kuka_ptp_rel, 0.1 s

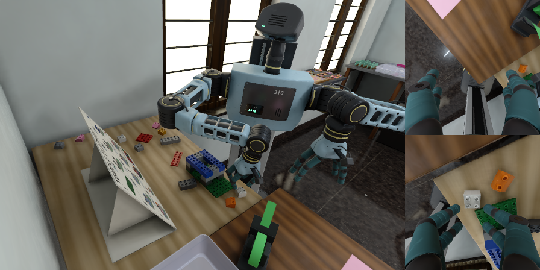R joints 83 26 -89 107 -87 97 -37, 363 -57 49, -19 -10 -98, 48 -88 0, 38, tips 19 -28 131, 19 27 131, -19 27 130, -19 -27 131. L joints 101 45 -82 108 -78 102 -14, 431 151 191, -1 0 -100, 19 -98 0, 112, tips 19 66 131, 19 -66 131, -19 -66 131, -19 66 131. Torso joints 553. Base. Camera 1007 -123 624, -84 -12 -53, -19 98 8

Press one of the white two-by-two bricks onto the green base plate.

R: PTP_REL {A1 -0.55, A2 -0.09, A3 -0.50, A4 -0.34, A5 -0.71, A6 -0.56, A7 -0.26}
R: GRIP(36.0)
R: SET_thumb({thumb_x 0.0, thumb_y -6.0, thumb_z 1.0})
R: SET_index({index_x 0.0, index_y 10.2, index_z 1.8})
R: SET_middle({middle_x 0.0, middle_y 10.6, middle_z 1.8})
R: SET_ring({ring_x 0.0, ring_y -10.4, ring_z 1.8})
